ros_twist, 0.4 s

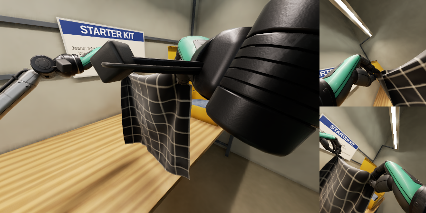R 449 -15 1268, 79 12 -60, 61 -3 80, 0, tips 14 45 122, 22 55 126, 4 53 124, -13 49 121, -27 51 109. L 635 205 1277, 63 -57 -53, -43 31 -85, 0, tips 15 -42 123, 21 -56 125, 4 -55 125, -13 -52 121, -28 -54 109. Base. Head 5 14. Camera 162 8 1312, 92 8 -38, 9 -100 -1

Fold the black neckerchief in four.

right_twist: {linear: {x: -0.006, y: -0.001, z: -0.025}, angular: {x: -0.01, y: 0.02, z: -0.02}}
right_gripper: {position: 0.000}
right_thumb: {thumb_x: 0.000, thumb_y: 0.000, thumb_z: 0.000}
right_index: {index_x: 0.000, index_y: 0.000, index_z: 0.000}
right_middle: {middle_x: 0.000, middle_y: 0.000, middle_z: 0.000}
right_ring: {ring_x: 0.000, ring_y: 0.000, ring_z: 0.000}
right_little: {little_x: 0.000, little_y: 0.000, little_z: 0.000}
left_twist: {linear: {x: 0.001, y: 0.005, z: -0.021}, angular: {x: 0.05, y: 0.05, z: -0.32}}
left_gripper: {position: 0.000}
left_thumb: {thumb_x: 0.000, thumb_y: 0.000, thumb_z: 0.000}
left_index: {index_x: 0.000, index_y: 0.000, index_z: 0.000}
left_middle: {middle_x: 0.000, middle_y: 0.000, middle_z: 0.000}
left_ring: {ring_x: 0.000, ring_y: 0.000, ring_z: 0.000}
left_little: {little_x: 0.000, little_y: 0.000, little_z: 0.000}
cmd_vel: {linear: {x: 0.000, y: 0.000}, angular: {z: 0.000}}
head: {pan: 0.00, tilt: 0.00}
